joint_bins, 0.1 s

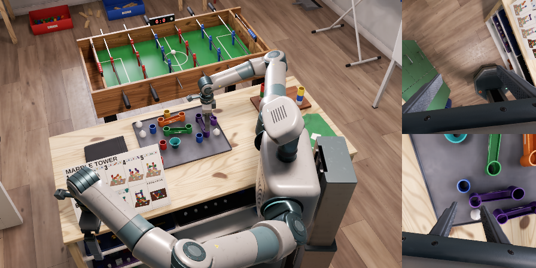R joints 95 103 -111 117 -99 77 13, 330 -609 108, -1 0 -100, 4 -100 0, 54. L joints 131 36 -114 81 121 -97 40, 629 271 500, 0 0 -100, 0 -100 0, 128. Torso joints 736. Base. Camera 295 916 1610, 3 -70 -72, -100 -3 -2

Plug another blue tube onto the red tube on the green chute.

126 124 126 126 127 123 129 107 128 128 128 129 128 128 128 255 128 128 128 128
